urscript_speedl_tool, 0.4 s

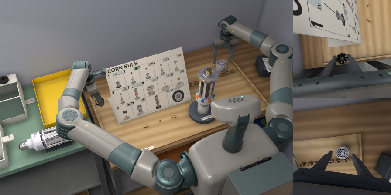R 403 1386 1476, 0 100 0, 99 0 12, 81. L -273 1365 1168, 19 98 9, 38 1 -93, 46. Base. Camera 1468, -2 76 65, 100 2 0

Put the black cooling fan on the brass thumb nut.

speedl(in_tool([0.000, 0.000, 0.000, 0.00, 0.00, 0.00]), a=5) # right
rq_move(94) # right
speedl(in_tool([0.121, 0.169, -0.168, 0.00, 0.00, 0.00]), a=5) # left
rq_move(173) # left
set_base([0.000, 0.000, 0.000])
